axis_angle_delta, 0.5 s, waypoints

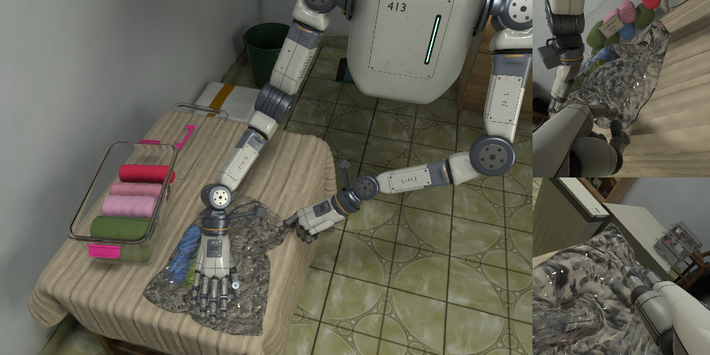R 477 -295 494, 12 1 -99, 95 29 12, 29, tips 55 104 74, 27 143 96, 4 153 102, -18 145 97, -40 123 85. L 293 -144 516, 9 -16 -98, -47 87 -18, 0, tips 32 -78 94, 29 -110 121, 5 -40 64, -10 -38 58, -22 -38 55. Camera 979 1 1458, -65 -23 -72, -31 95 -2

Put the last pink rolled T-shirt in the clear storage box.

right position: -0.1 0.0 -0.3; rotation: -0.08 0.97 -0.22 1.1; gripper: 2.7; thumb: 0.1 0.0 0.0; index: 0.0 0.0 0.0; middle: -0.2 -0.4 0.5; ring: 0.0 0.0 0.0; little: 0.0 0.0 0.0
left position: -1.8 -0.5 -0.4; rotation: 0.98 0.20 0.07 0.1; thumb: 0.1 0.0 0.0; index: 0.0 0.0 0.0; middle: 0.0 0.0 0.0; ring: 0.0 0.0 0.0; little: 0.0 0.1 0.0
